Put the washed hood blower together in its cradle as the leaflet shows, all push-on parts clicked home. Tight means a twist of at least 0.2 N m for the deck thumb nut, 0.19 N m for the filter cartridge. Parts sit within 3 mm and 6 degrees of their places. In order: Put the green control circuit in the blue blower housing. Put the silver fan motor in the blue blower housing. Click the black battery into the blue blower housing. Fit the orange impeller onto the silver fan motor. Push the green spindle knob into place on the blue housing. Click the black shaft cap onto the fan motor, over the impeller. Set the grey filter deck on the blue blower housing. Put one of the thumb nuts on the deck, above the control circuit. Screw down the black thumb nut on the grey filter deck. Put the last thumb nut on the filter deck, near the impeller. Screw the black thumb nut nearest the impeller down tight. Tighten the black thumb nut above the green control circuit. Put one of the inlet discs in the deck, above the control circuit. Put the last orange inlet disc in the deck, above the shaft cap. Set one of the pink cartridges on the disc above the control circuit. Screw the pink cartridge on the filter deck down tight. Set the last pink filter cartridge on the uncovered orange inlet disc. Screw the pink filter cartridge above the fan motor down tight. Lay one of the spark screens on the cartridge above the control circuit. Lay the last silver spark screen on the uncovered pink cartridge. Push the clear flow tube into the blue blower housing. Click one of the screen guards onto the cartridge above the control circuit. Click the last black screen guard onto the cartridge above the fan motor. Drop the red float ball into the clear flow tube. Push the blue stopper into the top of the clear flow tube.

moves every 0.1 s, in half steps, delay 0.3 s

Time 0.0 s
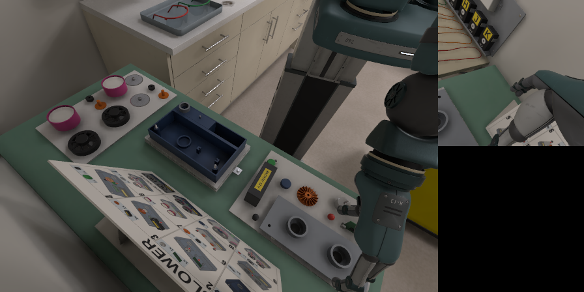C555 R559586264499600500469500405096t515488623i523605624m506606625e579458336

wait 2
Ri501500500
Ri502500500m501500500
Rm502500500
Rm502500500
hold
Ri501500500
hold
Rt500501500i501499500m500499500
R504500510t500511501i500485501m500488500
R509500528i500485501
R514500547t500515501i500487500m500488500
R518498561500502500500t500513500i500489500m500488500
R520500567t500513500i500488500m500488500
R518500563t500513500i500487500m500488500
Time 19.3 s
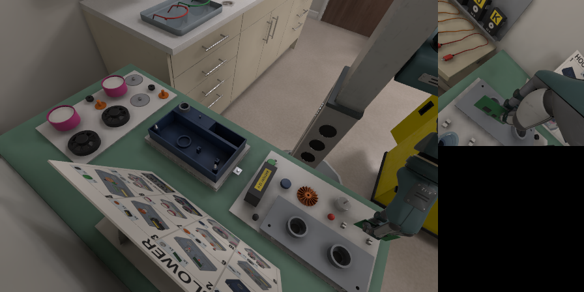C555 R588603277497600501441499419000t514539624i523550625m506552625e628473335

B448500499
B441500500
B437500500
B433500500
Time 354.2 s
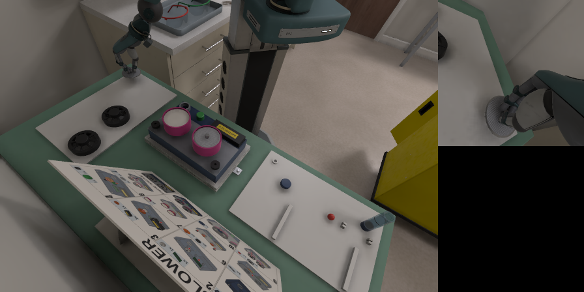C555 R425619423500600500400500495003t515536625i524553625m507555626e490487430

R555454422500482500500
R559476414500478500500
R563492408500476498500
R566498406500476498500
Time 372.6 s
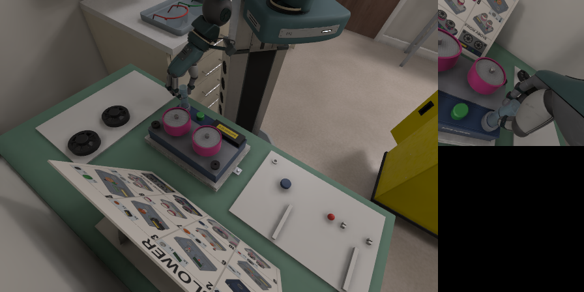C555 R481604373498600497417497444017t515531624i524563625m505563626e520467405

Rt500495500i501506500m502505500
Ri501501500
hold
Ri500498500
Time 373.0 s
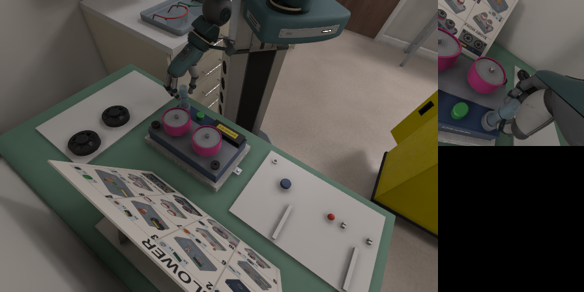C555 R481604373498600497417497445032t515524624i523571626m505570626e520467405

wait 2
R500482500t500494500i500506500m500506500
R498462498
R490440496
R476430491500502500500
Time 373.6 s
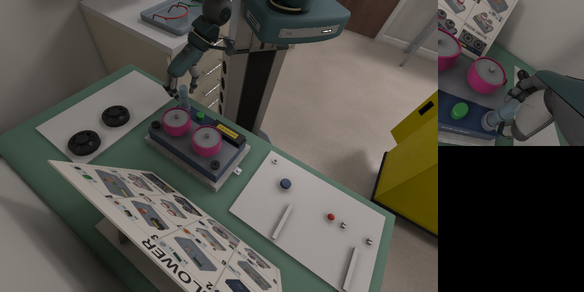C555 R481604373498600497417497445035t515522624i524571626m506572626e521466406

R445448478502504498500
R415474467502504498500
R399492460502504500500
R397496460502504500500
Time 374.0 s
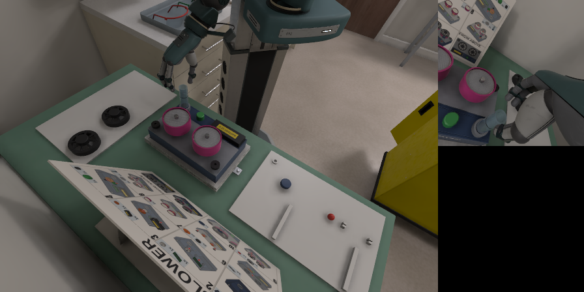C555 R479593372498600497417496445046t515516624i524577626m506577626e529460412

R399498462500504500500
R399500462500504500500
R397502462
R397500462500502502500
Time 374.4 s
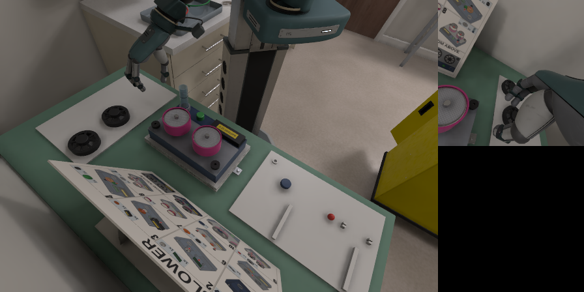C555 R459589364499600498415499447046t515516624i524577626m506578626e523463409

R399500462500502500500
R399502462500502500500
R399514462500502502500
R405528464500502502500
